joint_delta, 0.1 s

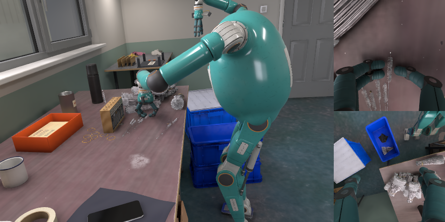R joints -28 103 69 108 113 -112 -63, 298 -451 1141, 0 0 -100, 0 100 0, 126, tips 0 -75 146, 12 74 147, -12 74 147. L joints 66 35 -60 85 62 -85 58, 488 104 750, 1 -1 -100, -100 1 -1, 17, tips 0 18 129, 12 -17 131, -12 -16 131. Torso joints 466. Base. Camera -89 1319 1273, 33 -88 -35, -94 -32 -8

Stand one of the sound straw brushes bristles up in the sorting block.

R500501499498500501499500 L497497498493496505497501t500500500i500500500m500500500 B500500500
